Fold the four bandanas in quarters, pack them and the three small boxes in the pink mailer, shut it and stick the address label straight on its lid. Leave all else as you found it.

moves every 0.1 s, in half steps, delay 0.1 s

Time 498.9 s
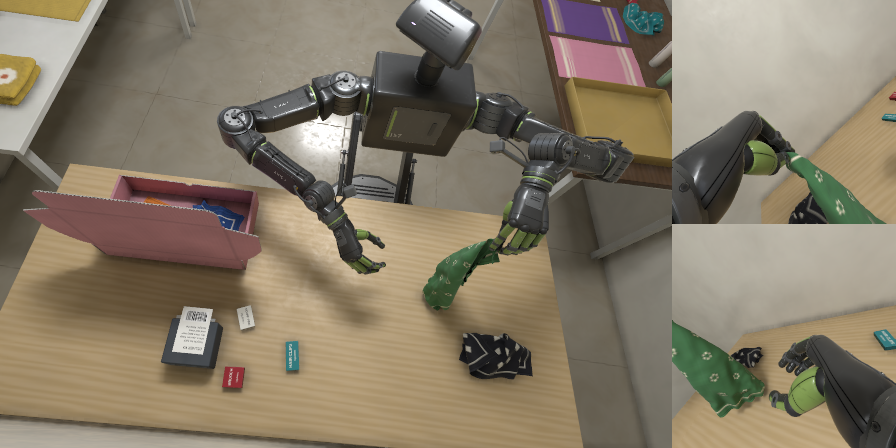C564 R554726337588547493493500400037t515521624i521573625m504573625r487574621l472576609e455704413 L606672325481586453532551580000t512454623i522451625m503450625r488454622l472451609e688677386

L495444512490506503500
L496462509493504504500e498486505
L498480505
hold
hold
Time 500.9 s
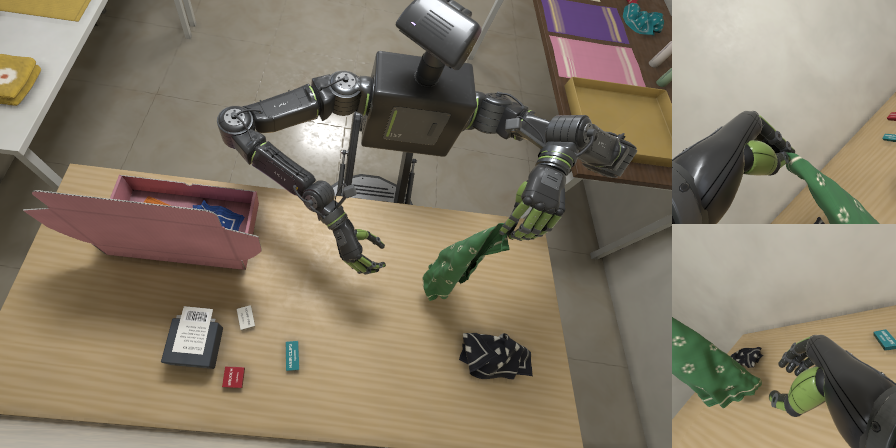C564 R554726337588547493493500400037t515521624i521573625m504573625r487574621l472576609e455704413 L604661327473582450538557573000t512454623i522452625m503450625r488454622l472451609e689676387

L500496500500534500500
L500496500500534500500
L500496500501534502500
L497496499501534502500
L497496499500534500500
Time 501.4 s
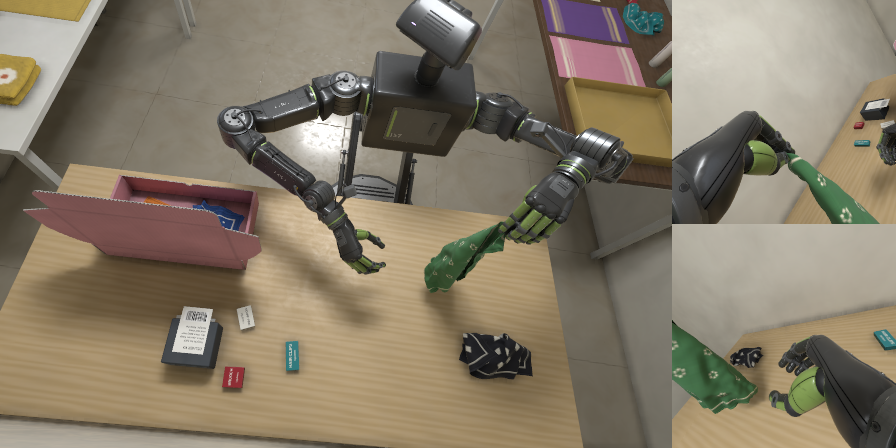C564 R554726337588547493493500400037t515521624i521573625m504573625r487574621l472576609e455704413 L604660326458582462560557556000t511454623i522452625m503450626r487454622l472451609e690682385

L497496499500534500500
L500496500500532500500
L500496500500532500500e479508479
L497494499500534500500
L497494499500534500500
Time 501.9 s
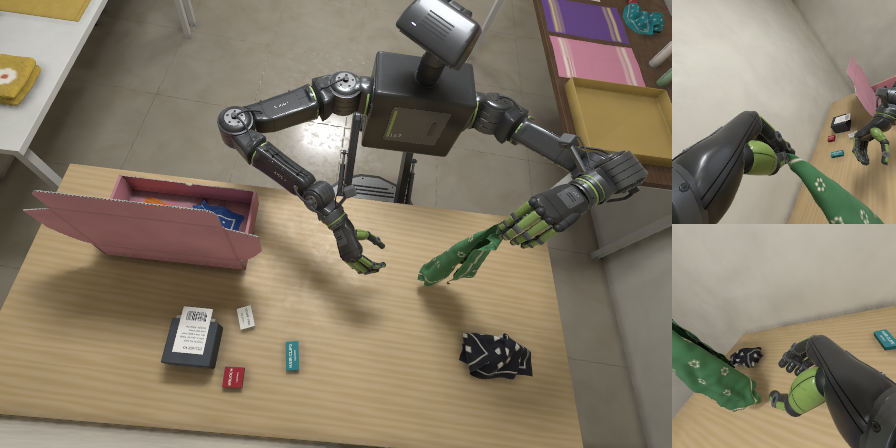C564 R554726337588547493493500400037t515521624i521573625m504573625r487574621l472576609e455704413 L603660326449582475574557537000t511454623i522453625m503450626r487454622l472451609e686685381

L497496499501532502500
L497498499501534502500
L497496499498534501500
L497496499500532500500
L497496499500532500500
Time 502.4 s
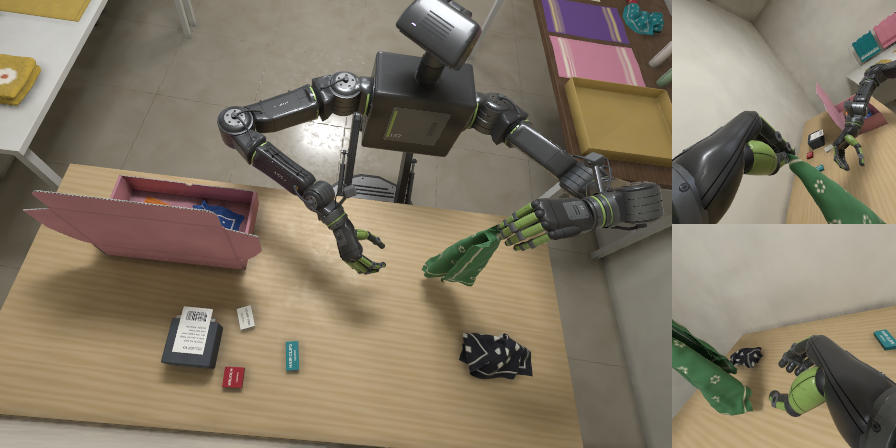C564 R554726337588547493493500400037t515521624i521573625m504573625r487574621l472576609e455704414 L602659326443582494581558509000t511454623i522454624m503450626r488454622l472451609e674686372

L497494499500534500500
L495494498501532497500
L495496498501532497500
L497496499500532500500
L497496499500532500500
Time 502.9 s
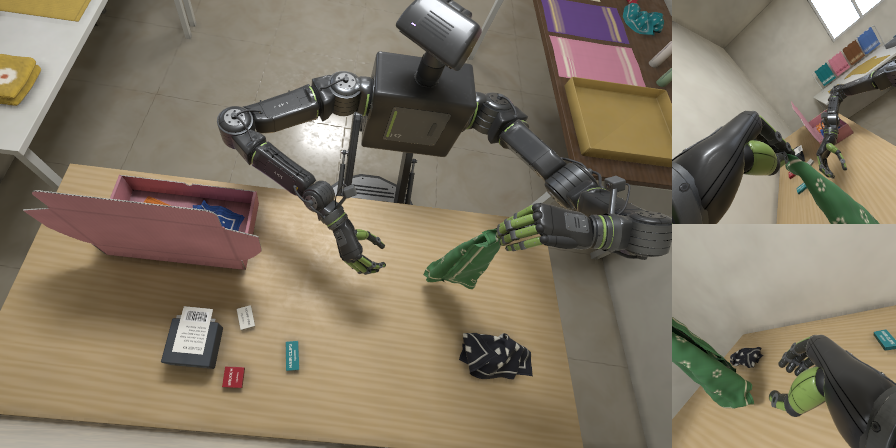C564 R554726337588547493493500400037t515521624i521573625m504573625r487574621l472576609e455704414 L601659325444582512580557483000t511454623i522454624m503450626r488454622l472451609e657678367

L496498500502528499500
L497496504499516498500
hold
L506498506
hold
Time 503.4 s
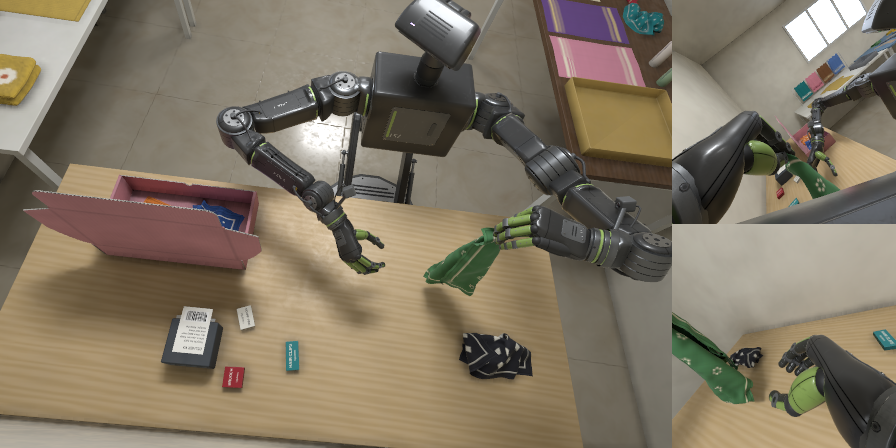C564 R554726337588547493493500400037t515521624i521573625m504573625r487574621l472576609e455704414 L600658325447582521576557470000t511453623i522455624m503450626r488454622l472451609e642668369

hold
hold
hold
hold
hold
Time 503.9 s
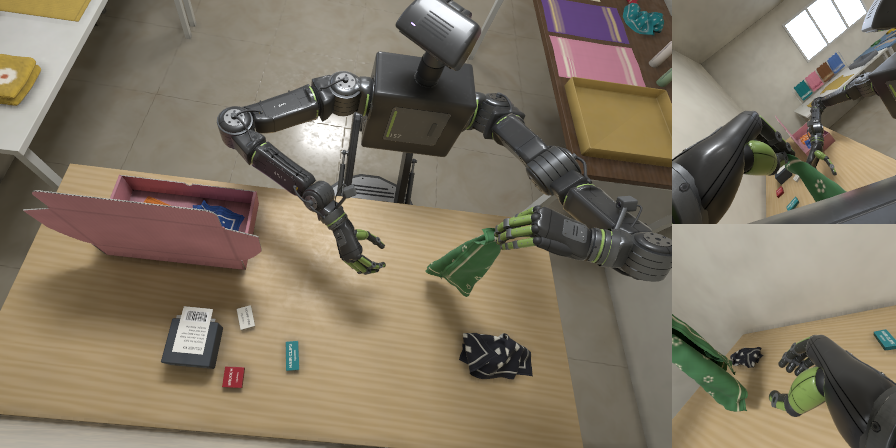C564 R554726337588547493493500400037t515521624i521573625m504573625r487574621l472576609e455704414 L600658325447582521577557470000t511453623i522455624m503450626r488454622l472451609e642668369

hold
hold
hold
hold
hold
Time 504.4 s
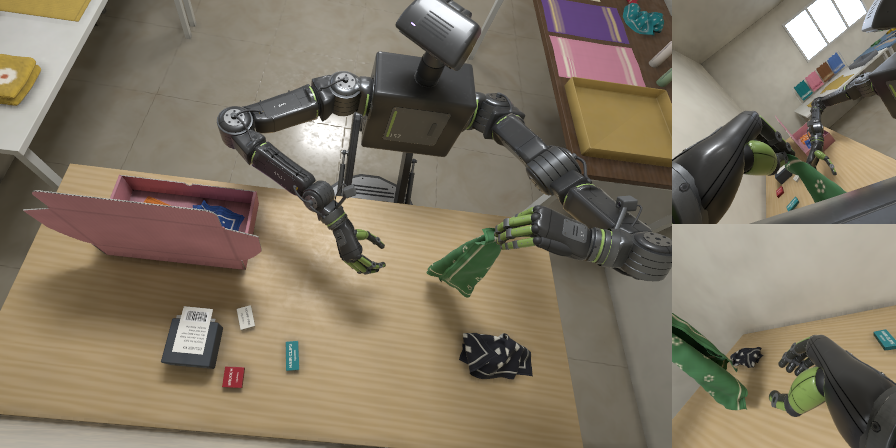C564 R554726337588547493493500400037t515521624i521573625m504573625r487574621l472576609e455704414 L600658325447582521577557470000t511453623i522455624m503450626r488454622l472451609e642668369

hold
R516502491500496496500
R530506479501490490500
R542510468501484486500 L502500503
R546512463500482484500e534518447
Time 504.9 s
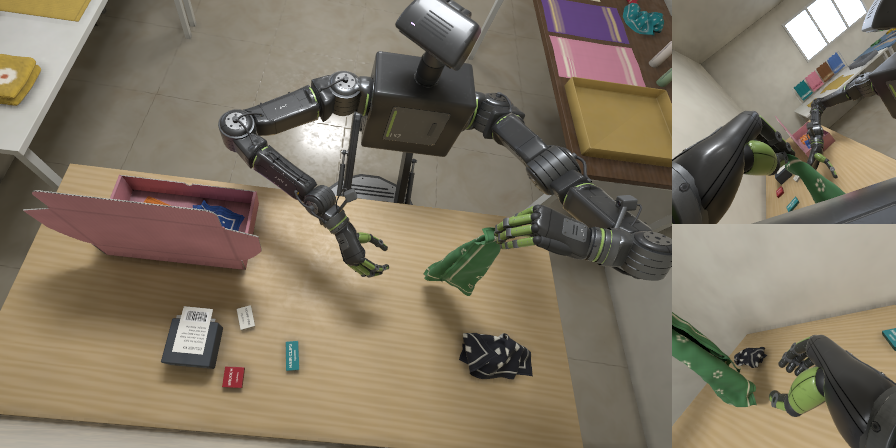C564 R557727334590544497496500400037t515521624i521573625m504573625r487574621l472576609e457705410 L600658325447582521577557470000t511453623i522455624m503450626r488454622l472451609e642668369

R552514457500482484500e542560447
R555516456501482481500e556600448 Le500498500
R550514463501484481500
R537510475501488486500
R522504486500492491500
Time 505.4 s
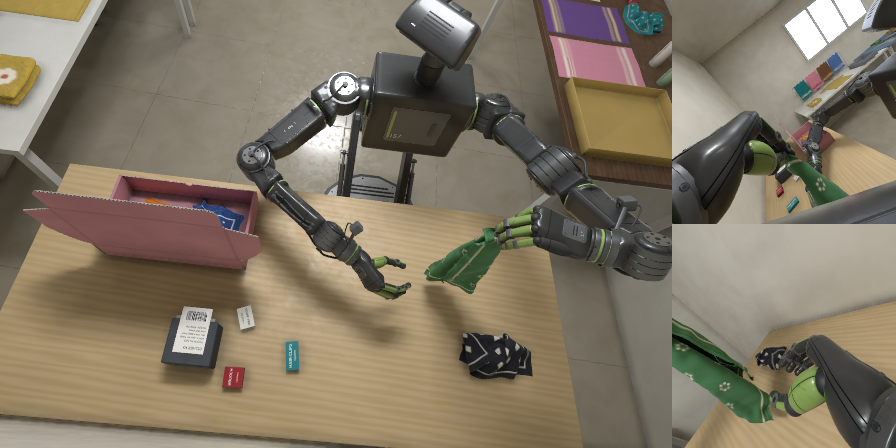C564 R572730322595527514515501401037t515521624i521573625m504573625r487574621l472576609e472724395 L600658325447582521577557470000t511453623i522455624m503450626r488454622l472451609e643668369

hold
hold
hold
hold
hold
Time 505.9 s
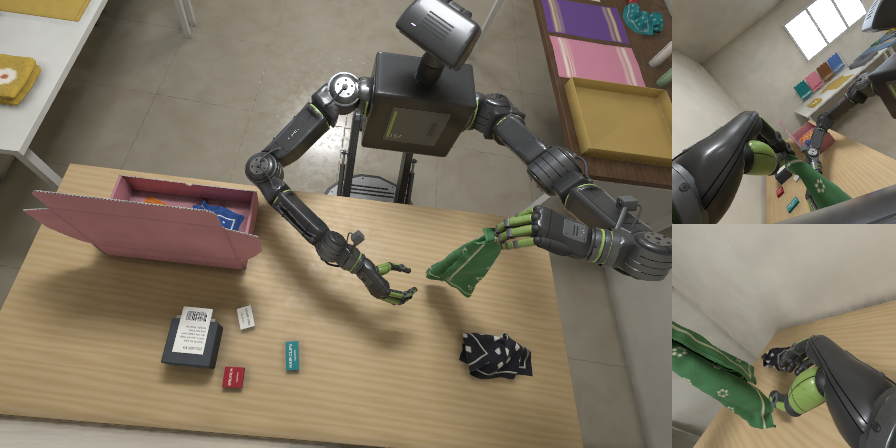C564 R573730321596524516517500401037t515521624i521573625m504573625r487574621l472576609e473727395 L600658325447582521577557470000t511453623i522455624m503450626r488454622l472451609e643668369

hold
hold
R505498502
hold
hold
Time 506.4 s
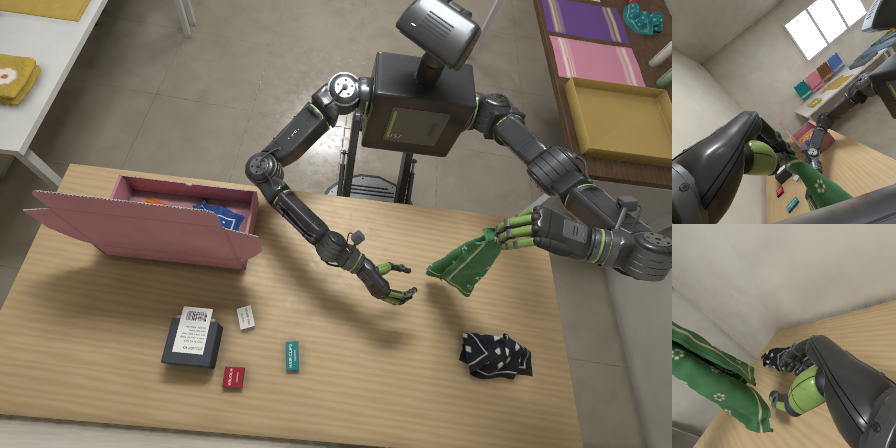C564 R574731321596524516517500401037t515521624i521573625m504573625r487574621l472576609e474727394 L600658325447582521577557470000t511453623i522455624m503450626r488454622l472451609e643668369

hold
hold
hold
hold
hold
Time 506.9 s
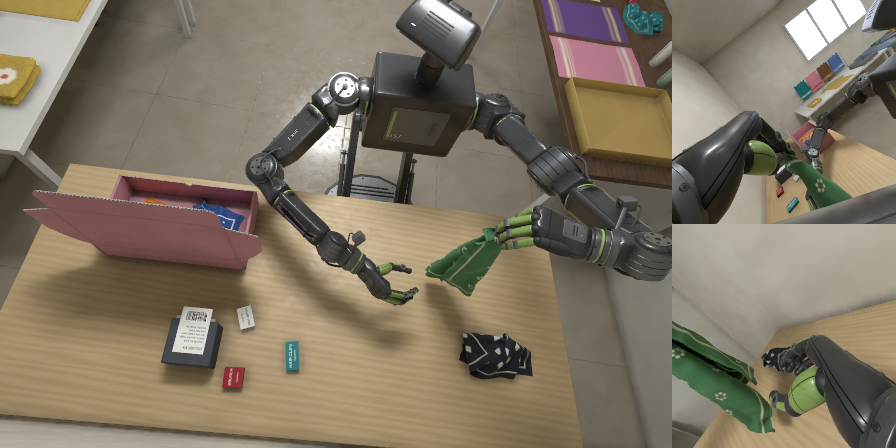C564 R574731321596524516517500401037t515521624i521573625m504573625r487574621l472576609e474726394 L600658325447582521577557470000t511453623i522455624m503450626r488454622l472451609e643668369

hold
hold
hold
R510502501500504500500t500504500i500496500m500496500r500495500l500496500
R524506503501506497500t500507499i500496499m500499500
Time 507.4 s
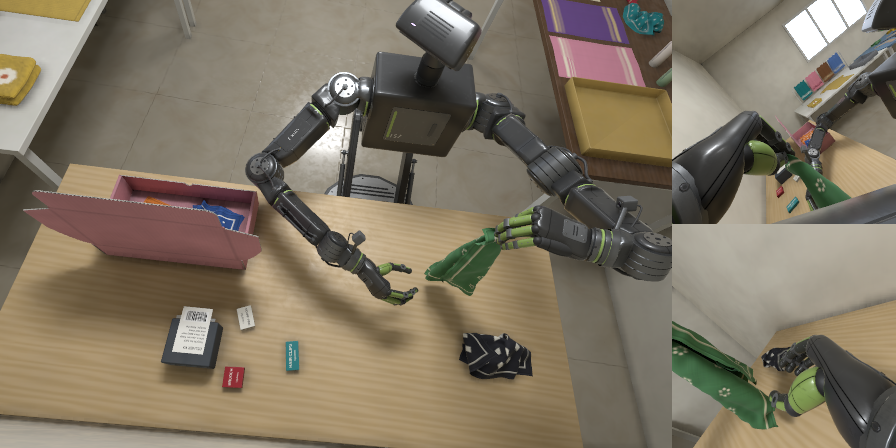C564 R574731321596524516516500401037t515521624i521573625m504573625r487574621l472576609e474726394 L600658325447582521577557470000t511453623i522455624m503450626r488454622l472451609e643668369

R537510505500508496500t500503500i500497500m500497500
R543512503500510496500t500508498i500496499r500499500
R543508503499510494500t500498500i500501500m500501500
R544506505499510494500t500507499i500497500m500498500
R541504504500508496500t500497501i500502501m500500501
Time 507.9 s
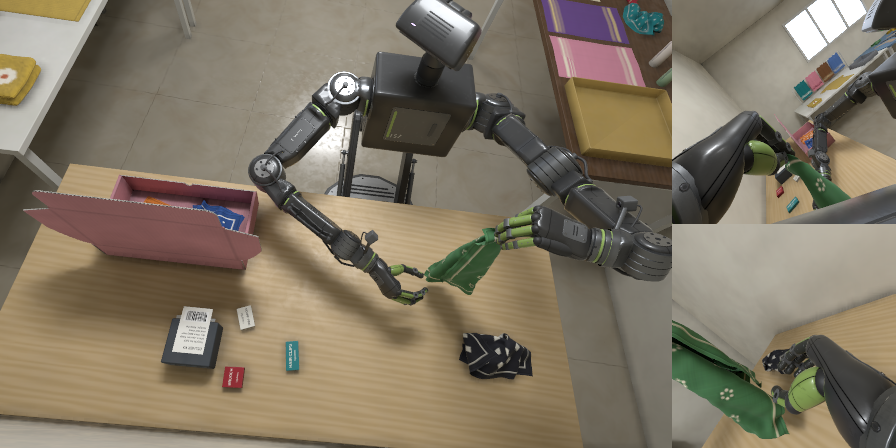C564 R583733321598520509509500400026t515528623i521568625m504570625r487570621l472572609e476721390 L600658325447582521577557470000t511453623i522455624m503450626r488454622l472451609e643668369

R539502501498510497500t500504500i500498500m500498500
R545506503499510498500t500495501i500501500m501500500
R547504502500508500500m500500499
R548502503
R548500503500504500500
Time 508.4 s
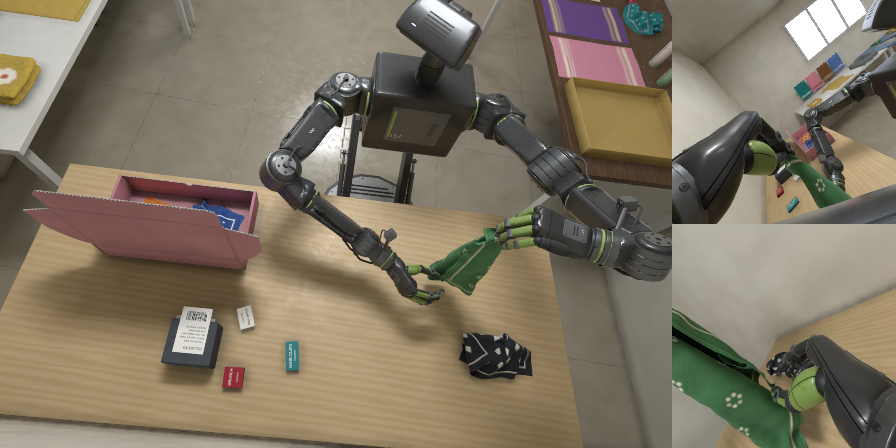C564 R597736321599517501501500400028t515526624i521569625m504569625r487570621l472572609e490700378 L600658325447582521577557470000t511453623i522455624m503450626r488454622l472451609e643668369

R542500502500506500500
R531500503
R520496503
hold
hold
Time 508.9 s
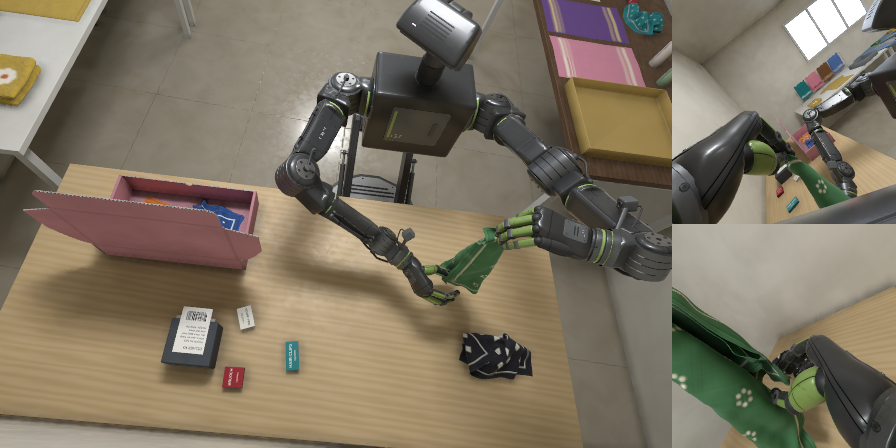C564 R605736321598517498498500400029t515525624i521569625m504569625r487570621l472572609e497697375 L601658325447582521576557470000t511453623i522455624m503450626r488454622l472451609e643668369

hold
hold
hold
hold
hold
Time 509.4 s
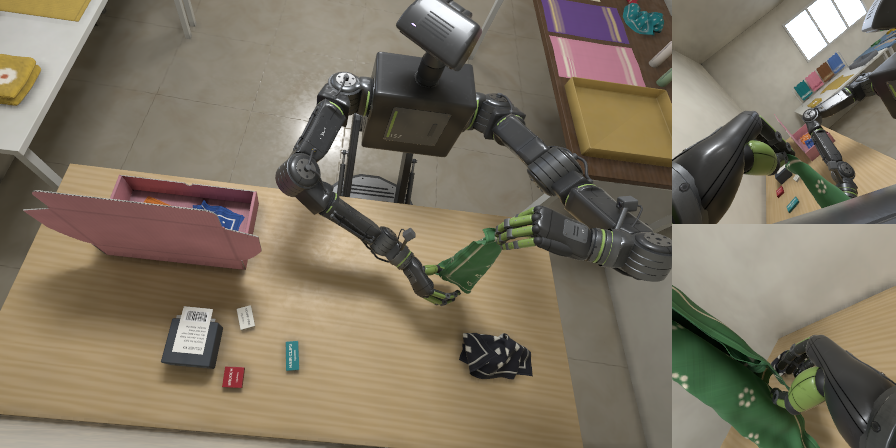C564 R605736321598517498498500400029t515525624i521569625m504569625r487570621l472572609e497697375 L600658325447582521576557470000t511453623i522455624m503450626r488454622l472451609e643668369

hold
R497498504
hold
hold
hold
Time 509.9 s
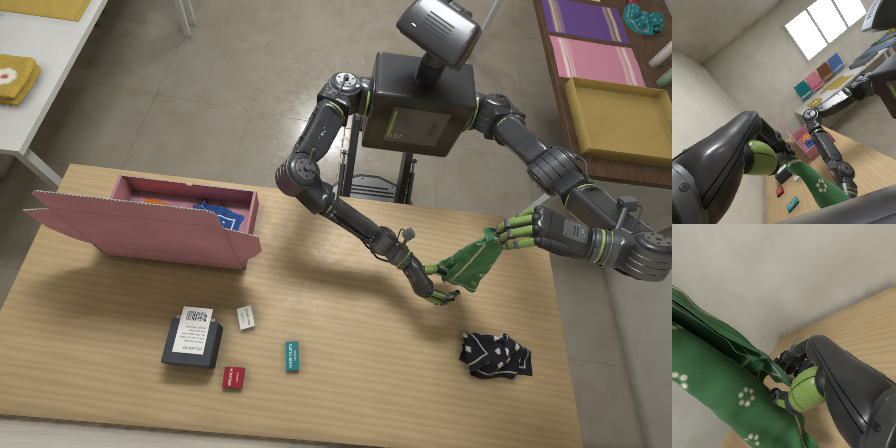C564 R605736321598517498498500400029t515525624i521569625m504569625r487570621l472572609e497697375 L600658325447582521576557470000t511453623i522455624m503450626r488454622l472451609e643668369

hold
hold
hold
hold
hold
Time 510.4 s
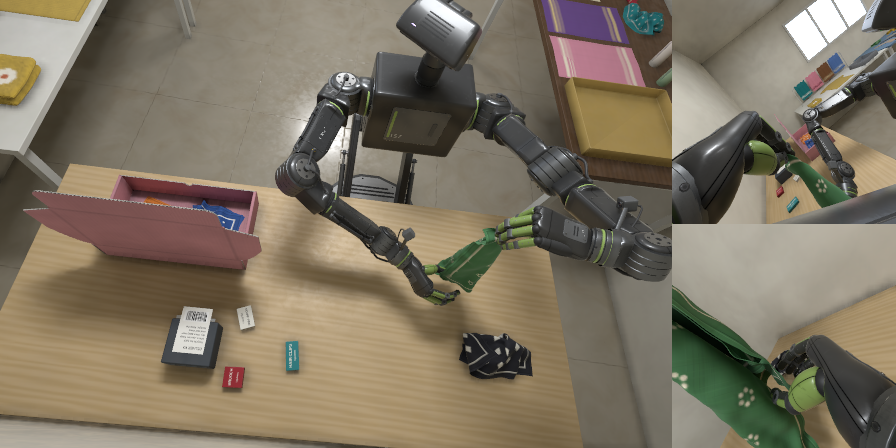C564 R605736321598517498498500400029t515525624i521569625m504569625r487570621l472572609e497697375 L600658325447582521577557470000t511453623i522455624m503450626r488454622l472451609e643668369

hold
hold
R498496501t500504500i500496500m500496500r500496500l500495500
R497496502
R494498501t500504500i500496500r500495500l500495500
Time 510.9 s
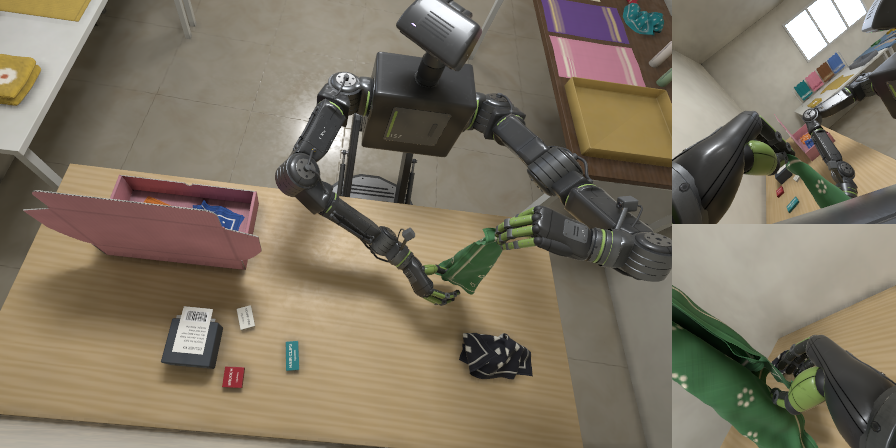C564 R605736321598517498498500400028t515525624i521568625m504569625r487569621l472571609e497697375 L600658325447582521576557470000t511453623i522455624m503450626r488454622l472451609e643668369

R494498501t500503500i500496500m500496500r500495500l500494500
Rt500503500i500496500r500496500
Rt500503500i500496500m500496500r500495500l500494500
Rt500503500i500496500m500496500r500495500l501494500
Rt499503500i500496500r500495500l501494500
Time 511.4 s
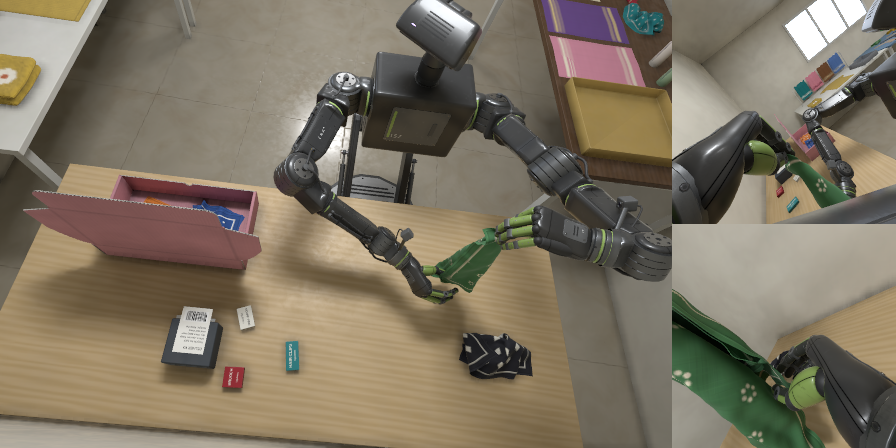C564 R604736321598517498498500400015t516531624i521561625m504562625r487560621l472561609e496697375 L600658325447582521577557470000t511453623i522455624m503450626r488454622l472451609e643668369

Rt499504500i500496500m500496500r500495500l500494500
Rt500504500i500495500m500496500r500495500l500495500
Rt500504500i500495500r500495500l500495500
Rt500504500i500495500m500496500r500495500l500494500
Rt500504500i500495500m500496501r500495500
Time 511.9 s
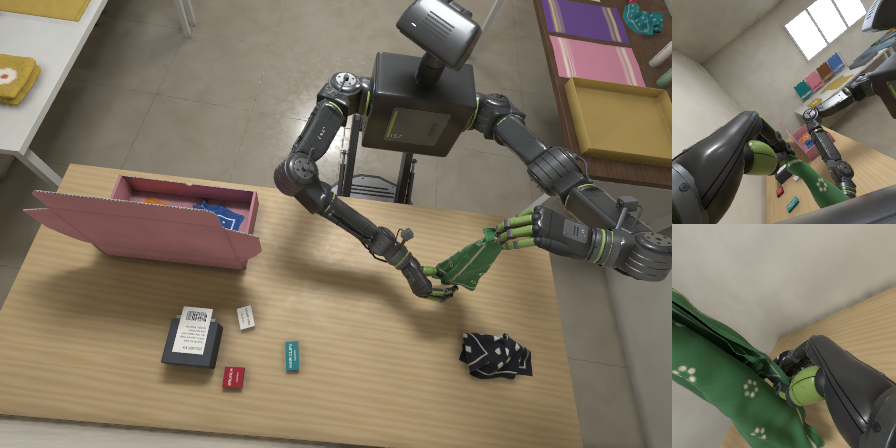C564 R604736321598517498498500400004t515536624i521555625m504557625r487553622l472554609e496697375 L600658325447582521577557470000t511453623i522455624m503450626r488454622l472451609e643668369

Rt500504500i500495499m500496500r500495500
Rt500504500i500494499m500495500
Rt500505500m500495500
Rt500507500m500495500
Ri499497499m500498499
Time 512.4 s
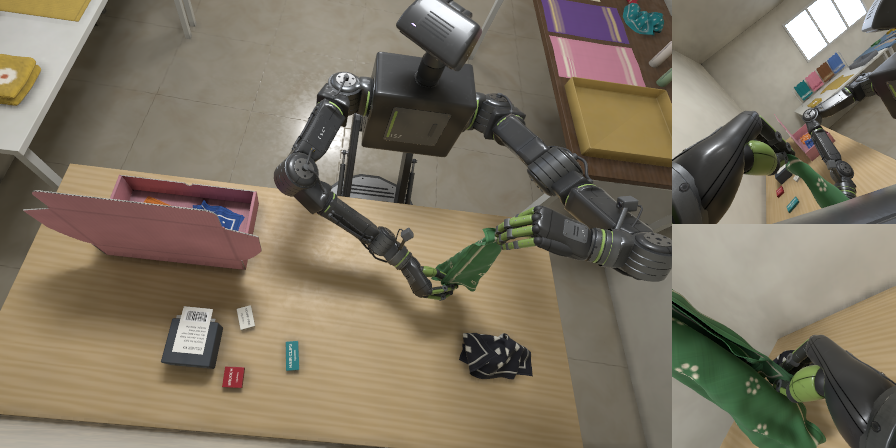C564 R604736321598517498498500400000t515539625i522551626m504551626r487547622l472549609e496697375 L600658325447582521577557470000t511453623i522455624m503450626r488454622l472451609e643668369

Rt502516494i499491497m501496498
Rt503528487i498484493m501492495
Rt505538482i497478490m501488495
Rt505536483m501489495
hold
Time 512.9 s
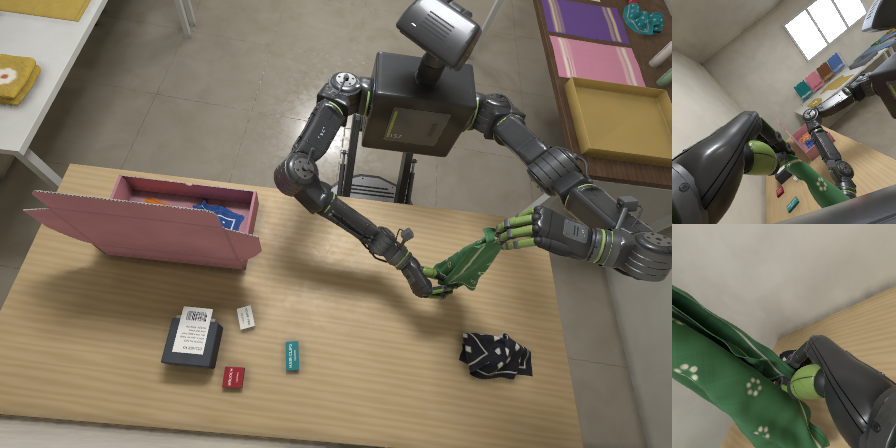C564 R604736321598517498498500400000t513544625i521551626m503548625r487547622l472549609e496697375 L600658325447582521576557470000t511453623i522455624m503450626r488454622l472451609e643668369

R493498504499500503500 L501502502500494500500
R484496504498502505500 L503508505500486500500
R477494504498502505500 L508514510499478498500e599560502
R473492506498500508500 L510514510501472497500e594550512
R468494509499500510500 L509514511502468499500e583542518
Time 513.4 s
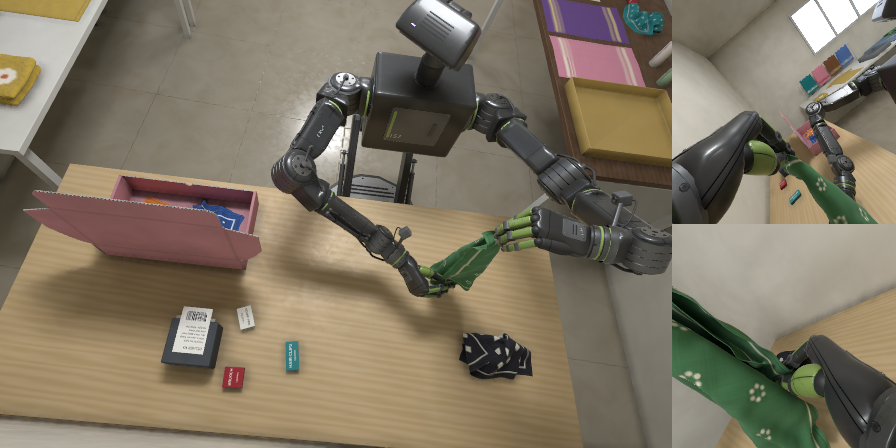C564 R600736321598521497497499400000t514545625i522552626m503545625r487547622l472549609e493693377 L602661325446583514581556480000t511453623i522454624m503450626r488454622l472451609e662679369

R465492508499500510500 L506514510500468500500e571536520
R463494507498502508500 L507516508499468498500
R465490508498502508500 L505512509499470498500t508472485
R464490509499500510500 L505514509499470498500
R464490509497500511500 L507512508499470498500
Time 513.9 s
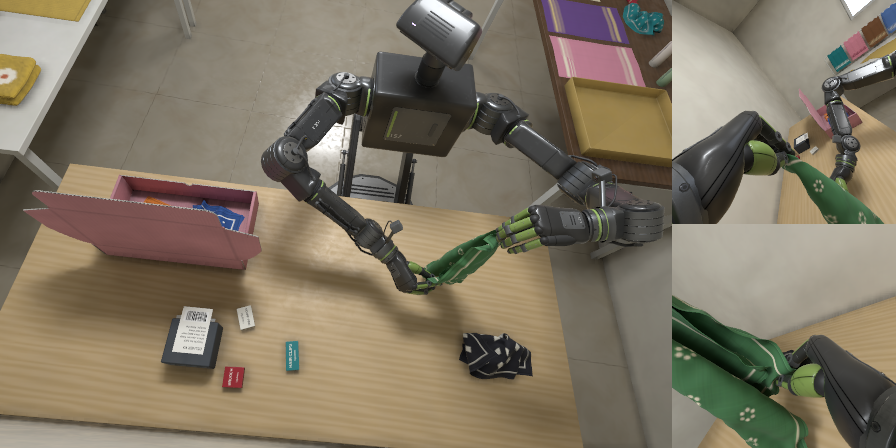C564 R591735323595530495496497400000t514545625i522552626m503545625r487547622l472549609e487686381 L604665327446584497584554505000t511453623i522454624m503450626r488454622l472451609e679686375

R461490508498500508500 L507512508501468497500
R464488509498502508500 L505512509501468497500
R459486509497502515500 L503510510499468498500
R460482511496502521500 L505510509501470497500
R458476512494504522500 L505510509503470496500
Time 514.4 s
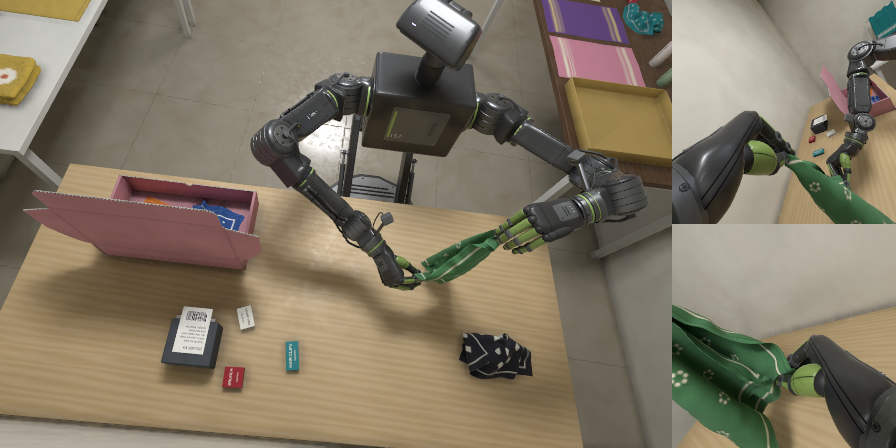C564 R581733324592539494495494400000t514545625i522552626m503545625r487547622l472549609e483679386 L605668327450585483580553528000t511453623i522454624m503449626r488454622l472451609e688688382

R457470513495504524500 L505510509503470496500e525486529
R452464513496504525500 L503510510503470496500
R450460514494506526500 L503510510503468496500
R452460513496504525500e500440550 L503510510503468496500
R468470509496502518500e487474535 L503508510503472496500
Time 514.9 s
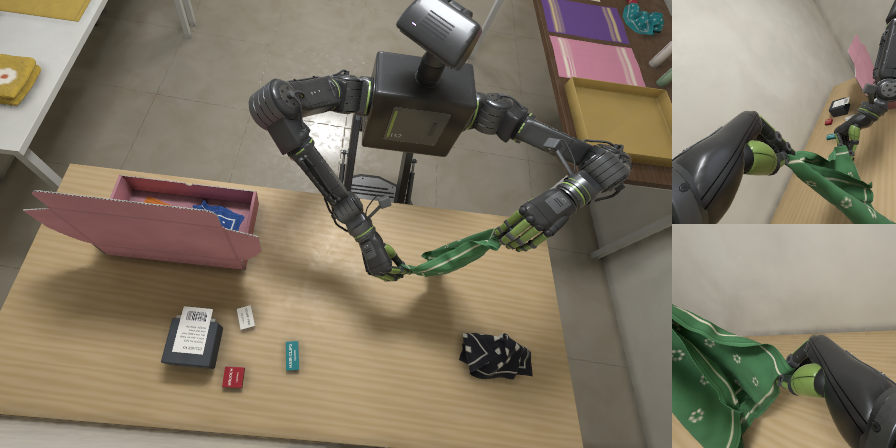C564 R567725327579560487493487401000t514546625i522552626m503545625r487547622l472549609e483656400 L607672329461587471569549553000t511453623i522453624m503449626r488454622l472451609e695684390

R487486505e492494514 L501504506501482497500
Re499500503
hold
hold
R499496503
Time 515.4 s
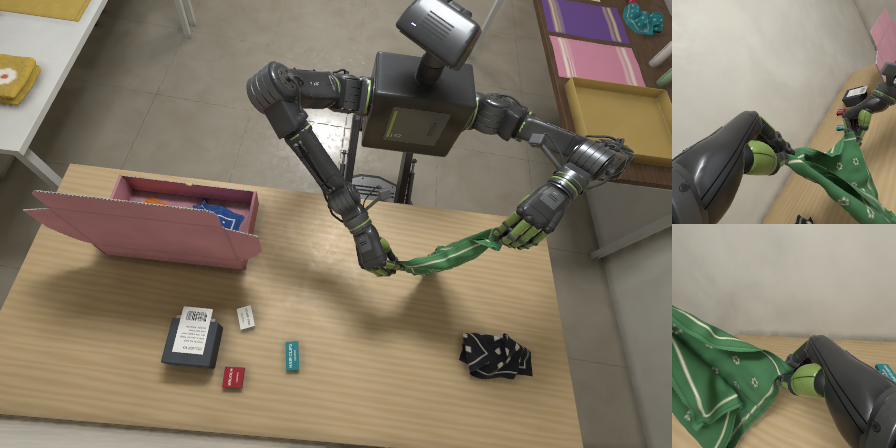C564 R564723328575564486493486401000t514546624i522552626m503545625r487547622l472549609e482655402 L608674329465588468563547561000t511453623i522453624m503449626r488454622l472451609e695683391

hold
L498498505
hold
L497498504
hold
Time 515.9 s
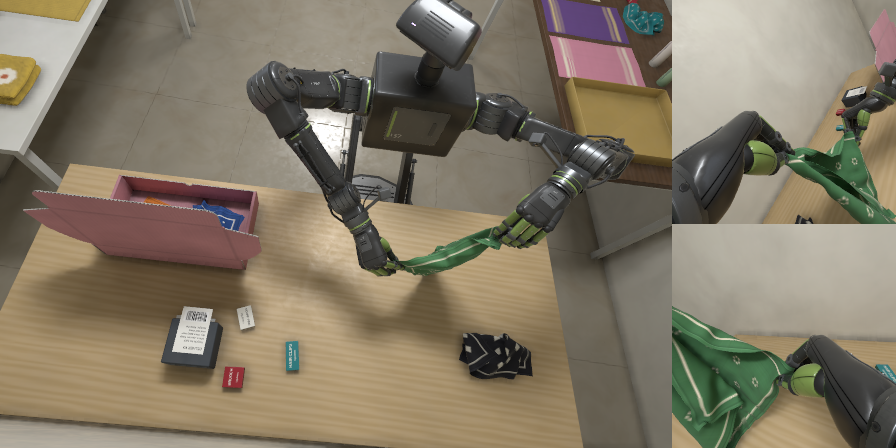C564 R564723328575564486493486401000t514546624i522552626m503545625r487547622l472549609e482655402 L608673330465588468563548561000t511453623i522453624m503449626r488454622l472451609e695683391

hold
hold
hold
hold
hold
hold
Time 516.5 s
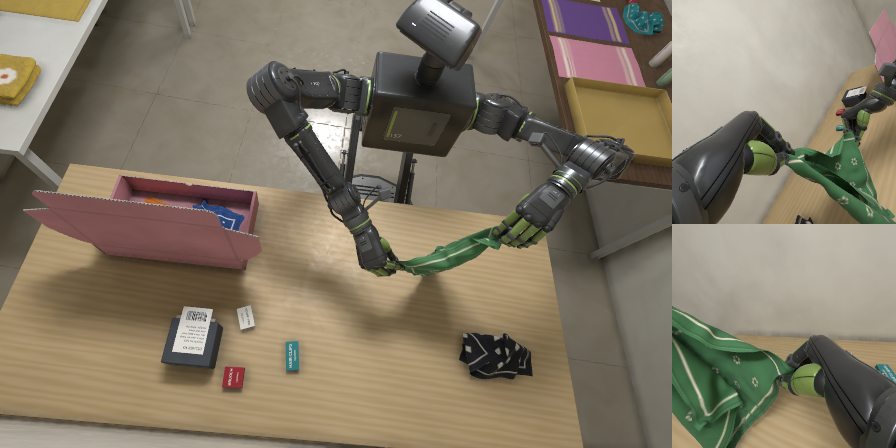C564 R564723328575564486493486401000t514546624i522552626m503545625r487547622l472549609e482655402 L608673330465588468564548561000t511453623i522453624m503449626r488454622l472451609e695683391

R517492518502488499500e502498499 L499500503502496499500
R537486534504478500500e502498499 L501500502502494499500
R541486541506474503500 L501500502502492499500
R540486544506472503500 L502502503502488499500
R534486545506474506500 L500502504502488499500
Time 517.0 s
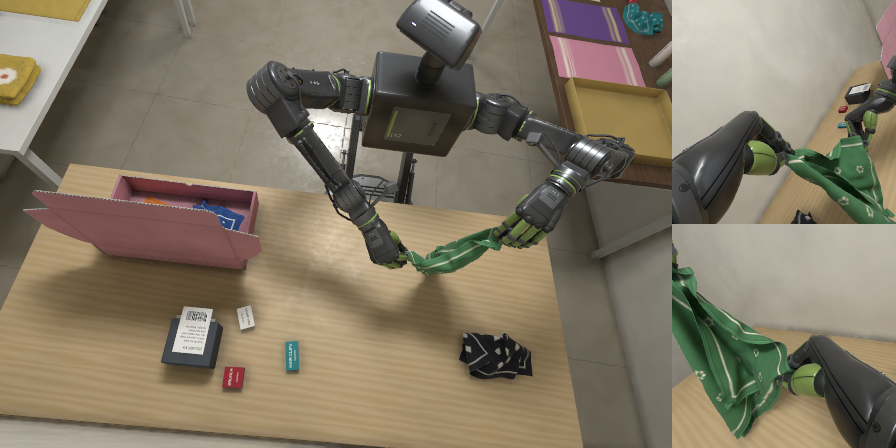C564 R573720337576565503512490401000t514546624i522552626m503545625r487547622l472549609e482656402 L608674330468589467560546566000t511453623i522453624m503449626r488454622l472451609e695682391

R529488544505474509500 L499502503501488497500
R523490542505476509500e490512499 L499504503501488497500
R517490539504478511500e487516498 L501504502502488499500
R511492537503480514500e489514497 L501502502502488499500
R509492536502480515500e492510498 L499502503502486499500
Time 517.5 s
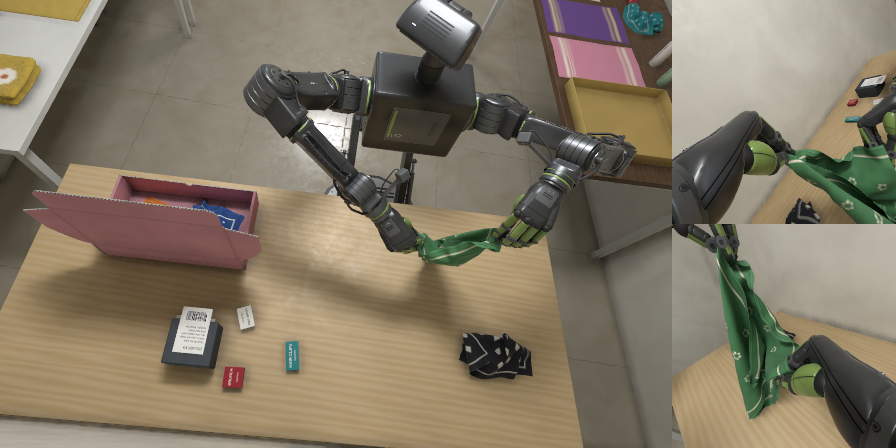C564 R578718347567571520533496406000t514546624i523552626m503545625r487547622l472549609e480657402 L609676330472590466553544572000t511453623i522453624m503449626r488454622l472451609e695681392

R503492535501482518500e498500501 L499502503502488499500
R498492529500486521500e505490504 L502504503501488497500
R492492523497488523500 L502504503501488497500
R487492518495490524500 L499502503502488499500
R483490511493494524500e510480513 L499502503502488499500
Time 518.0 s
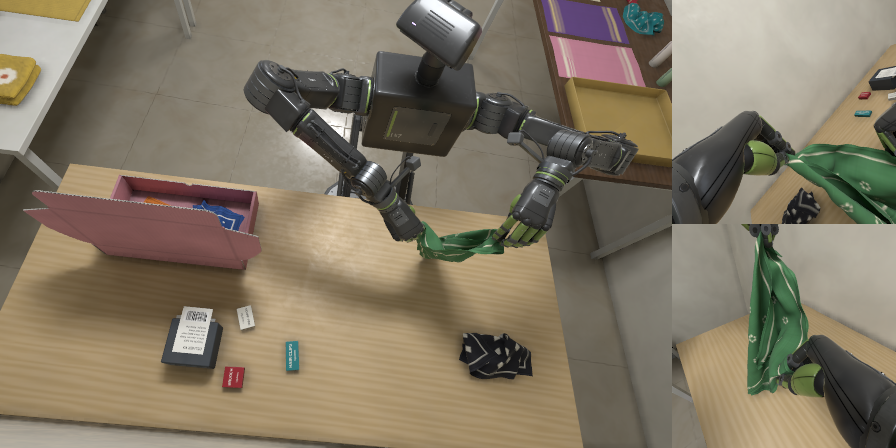C564 R577717355549583527546502411000t514547624i523553626m503545625r487547622l472549609e480656403 L609677330477591464545542579000t511453623i522453625m503449626r488454622l472451609e694679392

R479488503491498525500e510478515 L499502503502488499500
R476484497490502524500 L499504503503488498500
R473482492489506522500t505531484m502493496e514470522 L501504502503488498500
R470478487488510523500e509476520 L502502503501488497500
R468474483485512522500e506480519 L501502502501488497500
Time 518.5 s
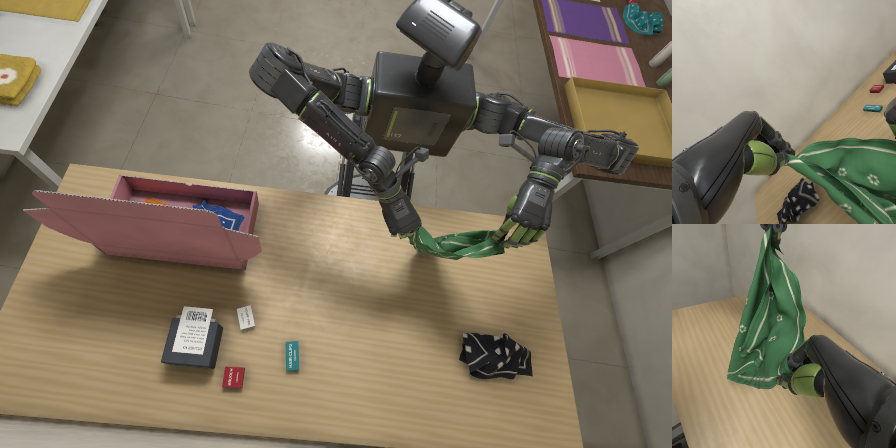C564 R569713353527595518543505410000t514547624i523553626m503545624r487547622l472549609e484648409 L610679330483592464535540585000t511453623i522453625m503449626r488454622l472451609e692676390

R468472483484512520500e503484519 L499502503502488499500
R467470482485514518500e503488517 L499504503502488499500
R469470481484516513500e499492514 L499504503502488499500
R471468482483516511500e498494513 L501502502502488499500
R471466482483516511500e495496512 L501502502501488497500
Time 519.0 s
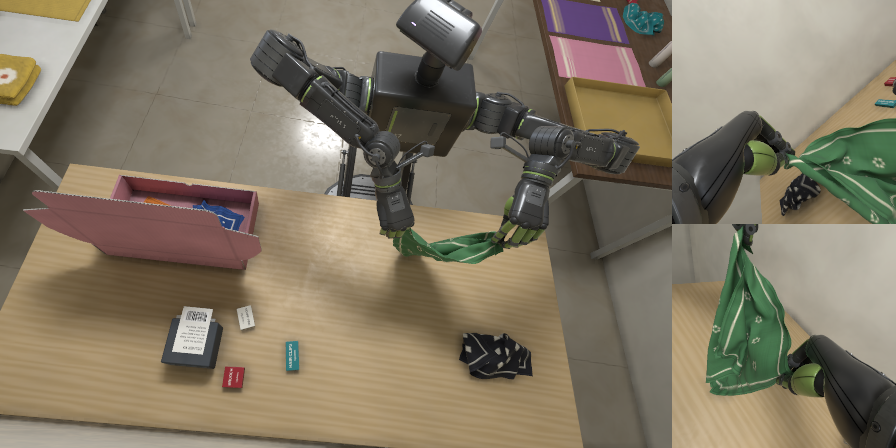C564 R560706347513599500530496405000t514547624i523553626m503545624r487547622l472549609e484645414 L610680330488593464526538589000t511453623i522453625m503449626r488454622l472451609e690674389

R470464483484518509500e493500508 L499504503501488497500
R470462483483520507500e489506504 L499502503502488499500
R467460482483520507500e487510501 L501502502502488499500
R466458484482522505500e484514500 L501504502503488498500
R464454485481522503500e489506504 L501504502503488498500
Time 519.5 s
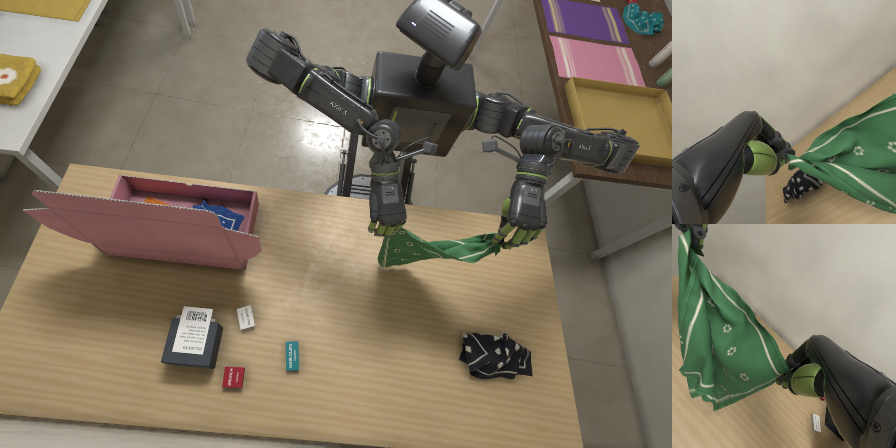C564 R551696341505598483512482402000t514547624i523553626m503545624r487547622l472549609e481647415 L611682330493593465516536592000t511453623i522453625m503449626r488454622l472451609e687672388

R468456488481520503500e495496512 L501502502502486499500
R470458491483520503500e497496511 L500502504501488497500
R471458493485520502500e494504506 L500502504501490497500
R472460495484518500500e494502506 L501500502
R483476498491512500500 L501500502500498500500
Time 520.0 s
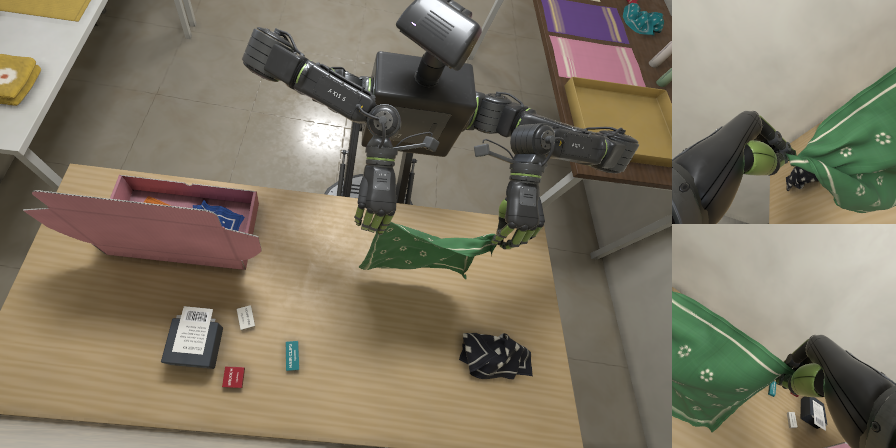C564 R543685337499595469496469405000t514547624i523553626m503545624r487547622l472549609e479647417 L611683330498594466508534594000t511453623i522453625m503449626r488454622l472451609e685670387

hold
R501498502 L501498502
hold
hold
hold
